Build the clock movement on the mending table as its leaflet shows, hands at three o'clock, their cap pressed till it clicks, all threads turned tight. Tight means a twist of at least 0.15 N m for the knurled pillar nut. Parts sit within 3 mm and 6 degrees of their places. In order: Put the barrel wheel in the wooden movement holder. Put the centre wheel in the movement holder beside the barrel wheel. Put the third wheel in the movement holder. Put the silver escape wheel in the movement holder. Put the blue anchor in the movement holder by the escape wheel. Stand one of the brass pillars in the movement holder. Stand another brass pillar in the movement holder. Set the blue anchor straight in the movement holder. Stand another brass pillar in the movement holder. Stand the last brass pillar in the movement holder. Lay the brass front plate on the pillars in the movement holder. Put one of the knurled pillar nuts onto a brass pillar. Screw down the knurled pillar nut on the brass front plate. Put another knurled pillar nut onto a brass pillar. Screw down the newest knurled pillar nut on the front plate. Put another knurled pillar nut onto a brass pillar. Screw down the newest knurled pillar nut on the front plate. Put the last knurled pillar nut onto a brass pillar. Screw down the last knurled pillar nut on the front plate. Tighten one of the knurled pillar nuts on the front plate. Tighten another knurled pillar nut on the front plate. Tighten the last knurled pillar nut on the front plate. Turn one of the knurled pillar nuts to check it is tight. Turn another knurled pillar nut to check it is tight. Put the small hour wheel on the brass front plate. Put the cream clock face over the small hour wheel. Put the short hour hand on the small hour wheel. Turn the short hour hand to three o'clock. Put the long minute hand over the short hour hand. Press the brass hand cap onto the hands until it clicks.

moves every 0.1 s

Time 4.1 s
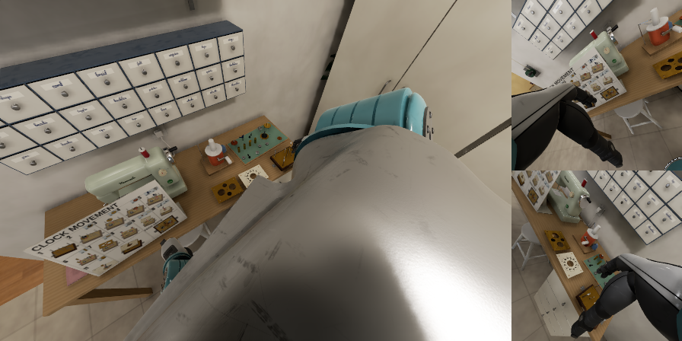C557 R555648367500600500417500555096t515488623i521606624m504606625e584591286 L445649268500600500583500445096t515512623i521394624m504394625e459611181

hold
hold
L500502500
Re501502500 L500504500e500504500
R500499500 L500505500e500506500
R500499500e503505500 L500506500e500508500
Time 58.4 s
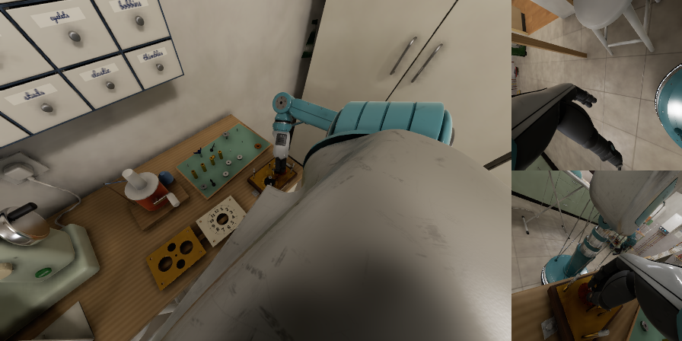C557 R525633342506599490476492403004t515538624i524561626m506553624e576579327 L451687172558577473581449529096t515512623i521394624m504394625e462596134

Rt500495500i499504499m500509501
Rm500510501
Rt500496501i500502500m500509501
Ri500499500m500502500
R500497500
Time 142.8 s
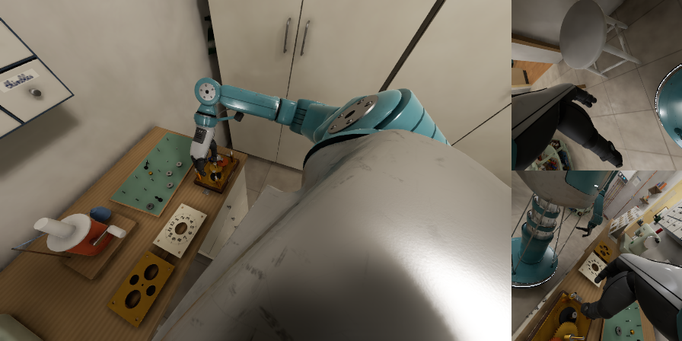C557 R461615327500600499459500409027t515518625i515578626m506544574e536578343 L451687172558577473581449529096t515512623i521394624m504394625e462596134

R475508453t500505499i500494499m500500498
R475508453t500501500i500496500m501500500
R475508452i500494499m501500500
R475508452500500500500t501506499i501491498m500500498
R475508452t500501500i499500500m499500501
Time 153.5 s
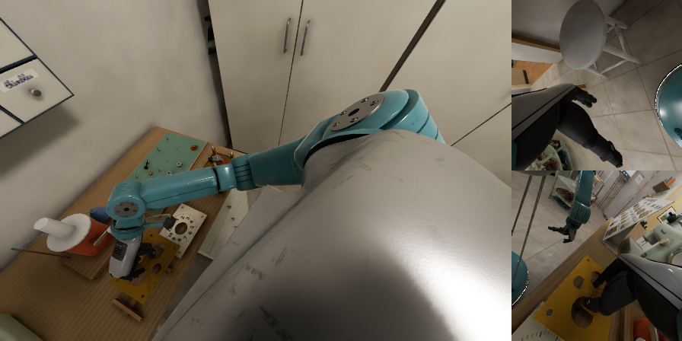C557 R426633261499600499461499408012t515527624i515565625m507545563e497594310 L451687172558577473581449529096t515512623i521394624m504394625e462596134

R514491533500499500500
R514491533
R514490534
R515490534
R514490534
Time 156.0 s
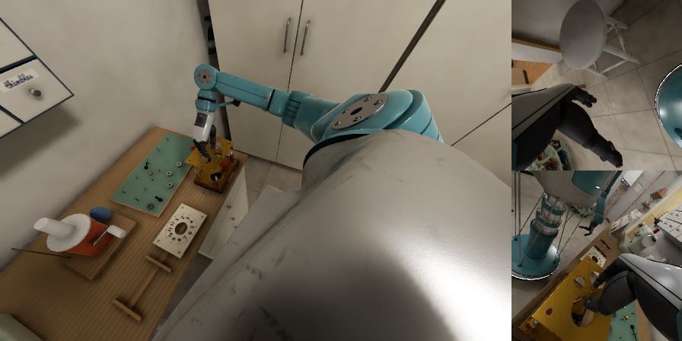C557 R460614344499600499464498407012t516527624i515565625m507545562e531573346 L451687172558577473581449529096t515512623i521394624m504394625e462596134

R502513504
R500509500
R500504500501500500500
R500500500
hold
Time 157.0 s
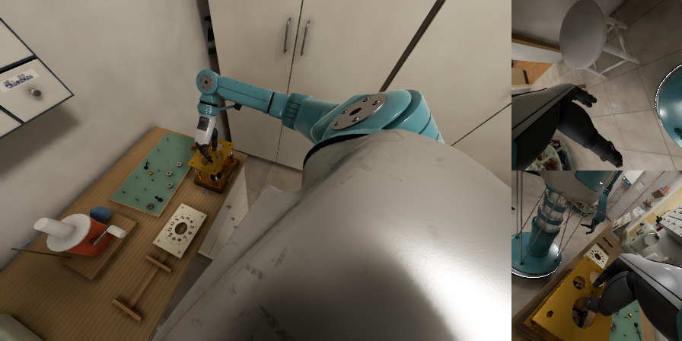C557 R461618345499600500464499407012t514527624i515565625m507545562e532574345 L451687172558577473581449529096t515512623i521394624m504394625e462596134

R499500499498501497500
R498501499497501494500
R498504499
R499506500
R500505500t502517496
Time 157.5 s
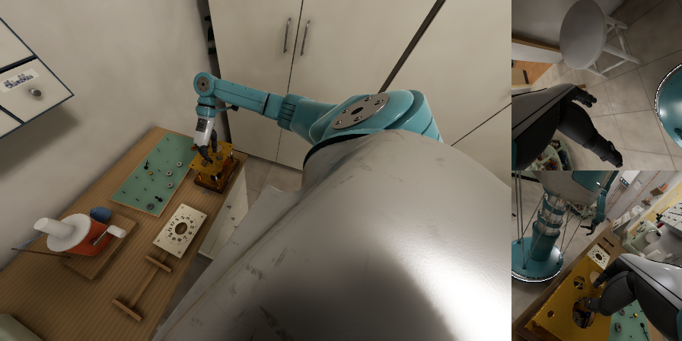C557 R460620345505600497463499407012t514527624i515565625m507545562e528575344 L451687172558577473581449529096t515512623i521394624m504394625e462596134

R500502500
R500503500
R500504500
hold
hold
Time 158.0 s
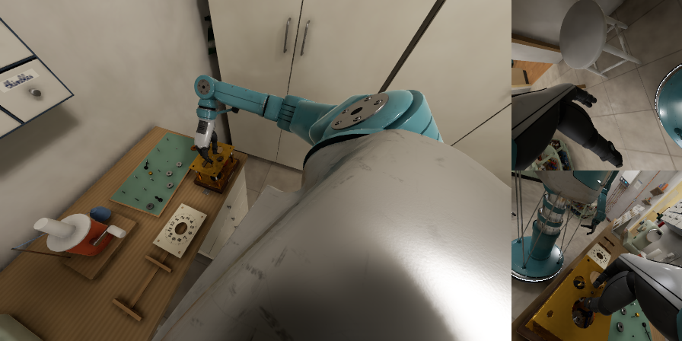C557 R460622345505600497463499407012t514527625i515565625m507545562e528575344 L451687172558577473581449529096t515512623i521394624m504394625e462596134

hold
hold
hold
R501499500
hold
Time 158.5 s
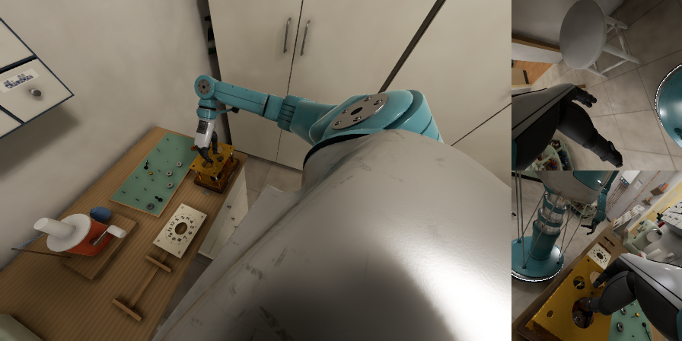C557 R461622345505600497463499407012t514527625i515565625m507545562e528575344 L451687172558577473581449529096t515512623i521394624m504394625e462596134

hold
hold
R500504499
R500510499500501500500
R500510500
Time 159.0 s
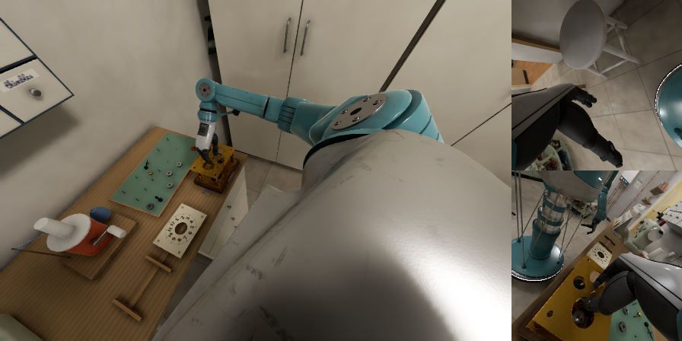C557 R461624345505600497463499407012t514527625i515565625m507545562e529576344 L451687172558577473581449529096t515512623i521394624m504394625e462596134

R500506500
R500504500
R500505500
R500509500
R500512500
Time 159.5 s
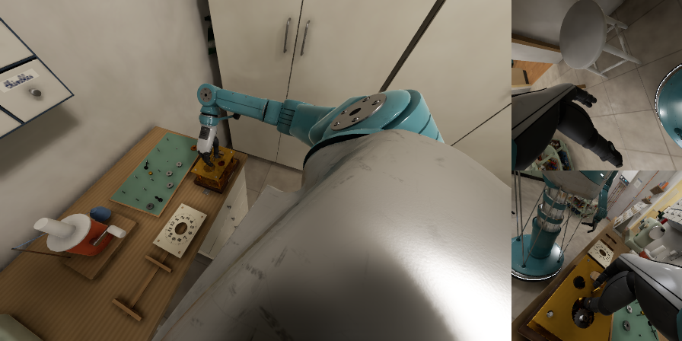C557 R461629345505600497462499407012t515527625i515565625m507545562e528577343 L451687172558577473581449529096t515512623i521394624m504394625e462596134

R500508500t503517495i502485496
R499503500
R499500499
hold
hold
R501499499
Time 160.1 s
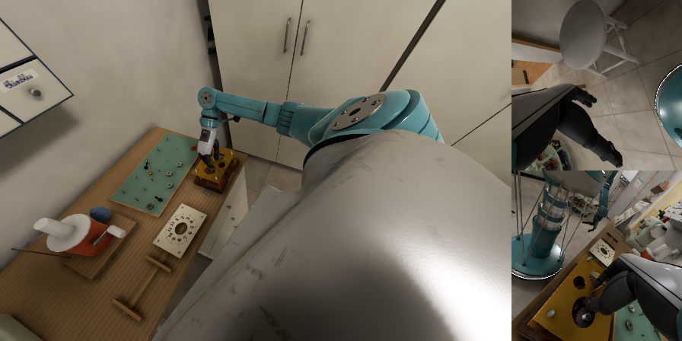C557 R460630345505600497462499407012t515528624i515565626m507545562e528578342 L451687171558577473581449529096t515512623i521394624m504394625e462596134

hold
R501499500
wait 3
R500499501
hold
R499499500
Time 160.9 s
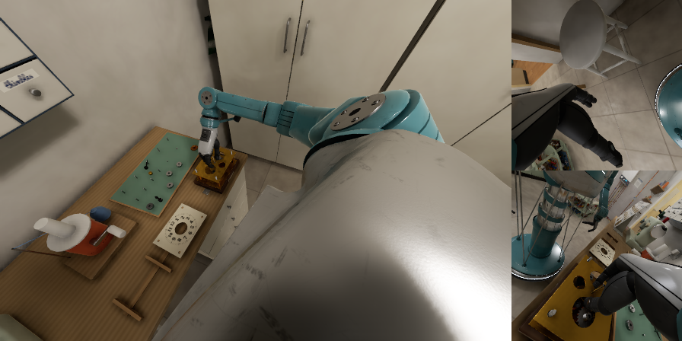C557 R461631345505600497462499407012t515528624i515565626m507545562e528578342 L451687172558577473581449529096t515512623i521394624m504394625e462596134

hold
hold
R500500499
hold
hold
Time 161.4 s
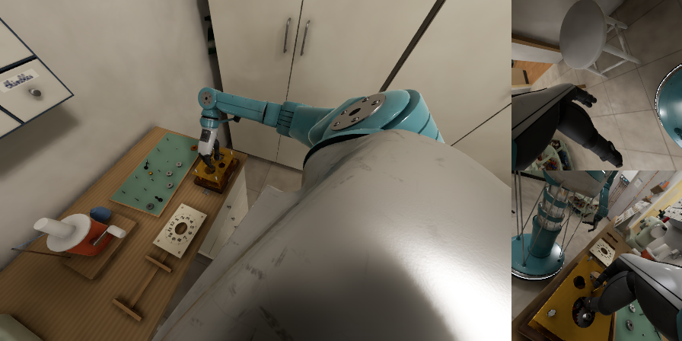C557 R461631345505600497462499407012t515528624i515565626m507545562e528578342 L451687172558577473581449529096t515512623i521394624m504394625e462596134

hold
hold
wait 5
R500497500
R500496500
R500496500
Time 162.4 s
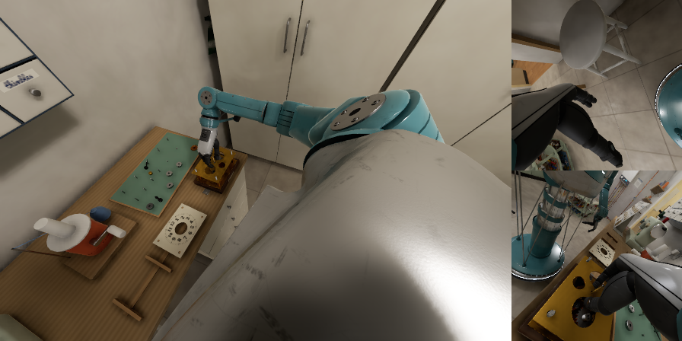C557 R461630345505600497462499407012t515528624i515565626m507545562e528578342 L451687172558577473581449529096t515512623i521394624m504394625e462596134

hold
hold
hold
hold
hold
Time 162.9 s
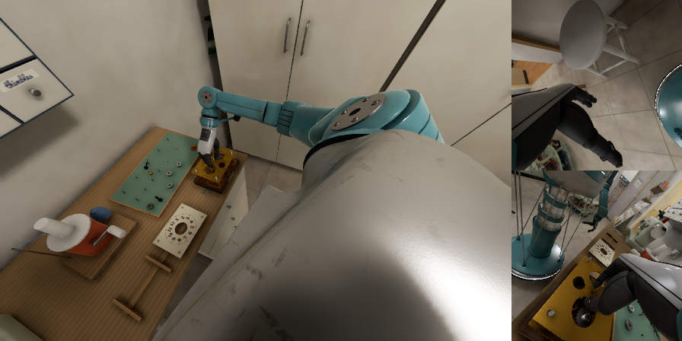C557 R461630345505600497462499407012t515528624i515565626m507545562e528578342 L451687172558577473581449529096t515512623i521394624m504394625e462596134

hold
R500500500
R501501499
hold
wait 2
R500500500
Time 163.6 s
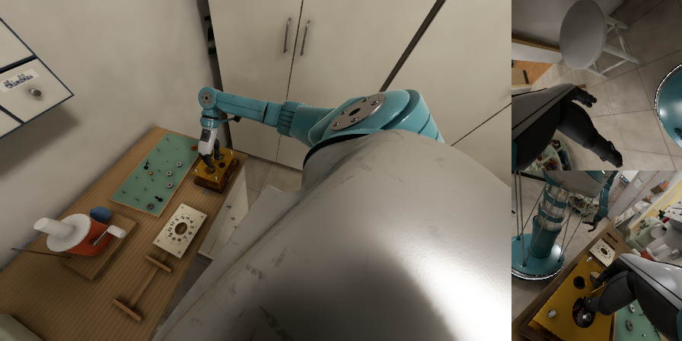C557 R461630345505600497462499407012t515528624i515565626m507545562e528578342 L451687172558577473581449529096t515512623i521394624m504394625e462596134

R500500501
hold
hold
R499499500
hold
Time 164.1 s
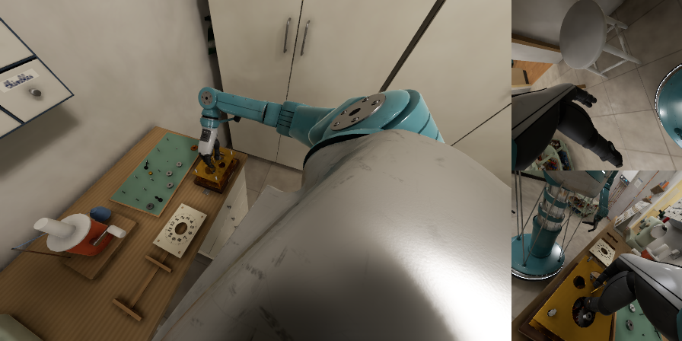C557 R461631345505600497462499407012t515528624i515565626m507545562e528578342 L451687172558577473581449529096t515512623i521394624m504394625e462596134

hold
R500499499
hold
hold
R501499499
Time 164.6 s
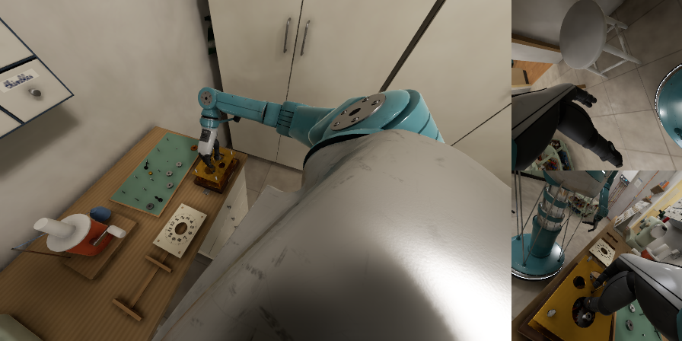C557 R460631345505600497462499407012t515528624i515565626m507545562e528578342 L451687172558577473581449529096t515512623i521394624m504394625e462596134

hold
R500500500
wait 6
Rt502516496i503484495
hold
hold
R500500500t501508498i501492498
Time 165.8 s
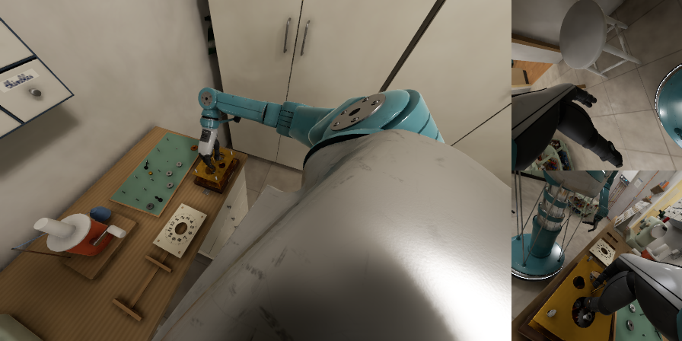C557 R461631345505600497462499407012t515528625i516565626m507545562e528578342 L451687172558577473581449529096t515512623i521394624m504394625e462596134

Rt500500499i499500500
Rt500499500i499501500
Rt500499500i500502500
Rt500499500i500502500
Rt500498500i500503500
Rt500495500i500505500m500499504
Rt500496500m500498507
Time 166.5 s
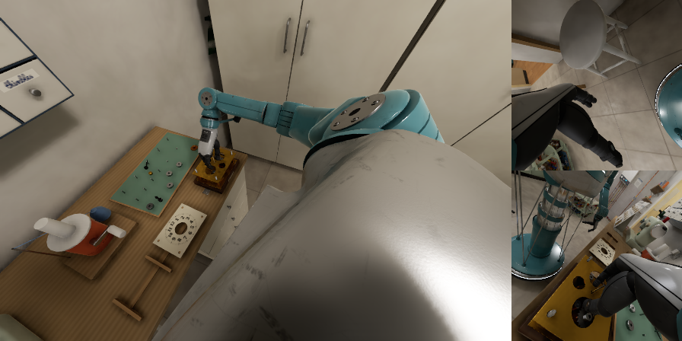C557 R461631345505600497462499407018t515524624i515570626m507545563e528578342 L451687172558577473581449529096t515512623i521394624m504394625e462596134

Rt500498500m499499508
Ri500500499m499499507
Rm499500505
Rm500500502
R500496500m500501502
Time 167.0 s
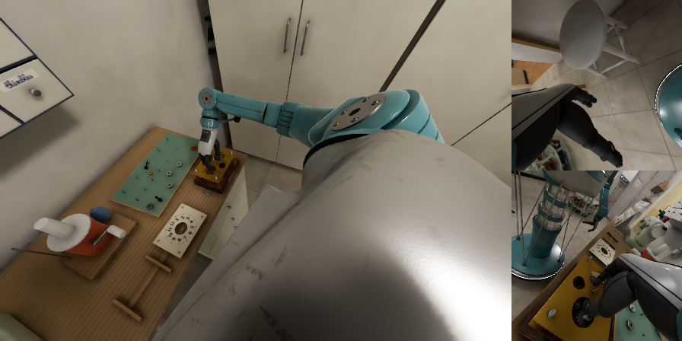C557 R461631345505600497462499407021t515522624i515572625m506543573e528578342 L451687172558577473581449529096t515512623i521394624m504394625e462596134

R500488500
R500479500
R500473500m500500501
R500472500
R500476500
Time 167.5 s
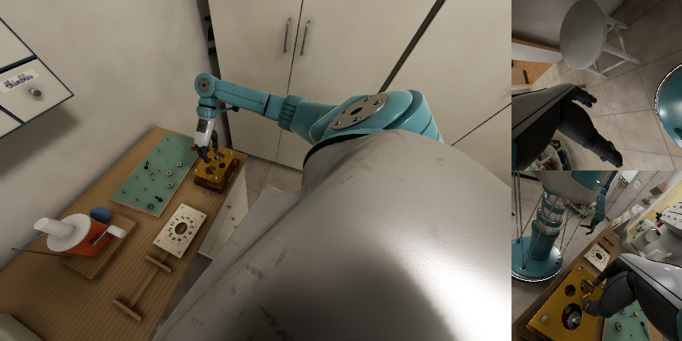C557 R461619345505600497462499407021t515522624i515572625m506543574e529575344 L451687172558577473581449529096t515512623i521394624m504394625e462596134

R500484500
R500493500
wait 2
R500500500
Rt500496500i501505501m500500504
Rt500486502i502512502m499505523
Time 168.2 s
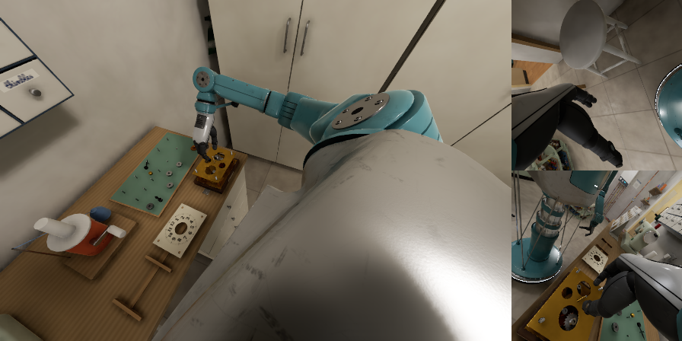C557 R461616345505600497462499407022t515521624i515573625m506543575e529574345 L451687172558577473581449529096t515512623i521394624m504394625e462596134

Rt500475501i506526501m498528544
Rt501474499i507527499m498552545
Rt501479497i506518498m501553527
Ri504510497m502538508
Ri502504499m502519500
